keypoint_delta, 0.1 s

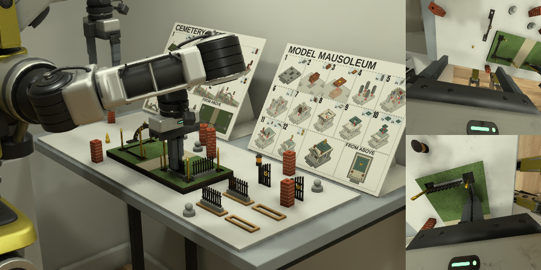R -80 562 1401, 0 100 0, -78 0 -63, 2. L -274 387 1692, 0 100 0, 63 0 -78, 110. Base. Camera 618, -1 33 94, 100 3 0

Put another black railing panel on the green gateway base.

R500500500511499508490500492 L500500500 B500500500
